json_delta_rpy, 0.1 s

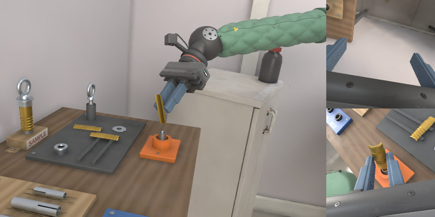R 620 -478 99, 36 68 -64, 80 -58 -16, 21. L 867 189 238, 0 0 -100, 0 100 0, 110. Base. Camera 544 116 302, 12 -94 -33, -98 -16 9

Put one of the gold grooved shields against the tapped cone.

{"right": {"position": {"x": -6.5, "y": -3.7, "z": -6.5}, "rotation": {"roll": 1.2, "pitch": -4.3, "yaw": 0.7}, "grip": 0.14}}
